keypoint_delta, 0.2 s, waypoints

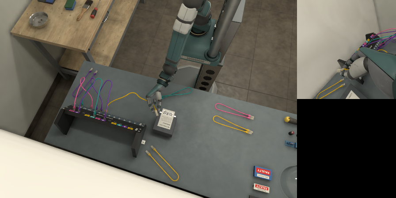R -15 1024 353, 15 37 -92, -99 2 -15, 2, tips 15 35 125, 16 57 126, 6 45 64. Base. Camera 2090, -5 93 38, 100 5 0

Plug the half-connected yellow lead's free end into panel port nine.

R493499501495503499504503501t501511497i502489496m500500500 B500500500
